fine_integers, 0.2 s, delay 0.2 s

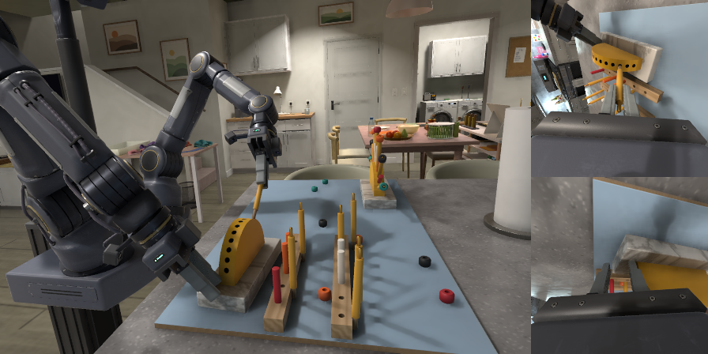R 435 -316 58, 55 17 -82, -29 96 0, 30. L 469 -60 166, 11 -74 -66, 6 67 -74, 11. Base. Camera 648 -762 361, -23 94 -25, 97 22 -7
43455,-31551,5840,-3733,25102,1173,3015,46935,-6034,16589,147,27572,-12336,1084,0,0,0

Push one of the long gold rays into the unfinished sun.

43414,-31441,5420,-3732,25102,1180,3015,46988,-6066,16554,149,27567,-12334,0,0,-3,0
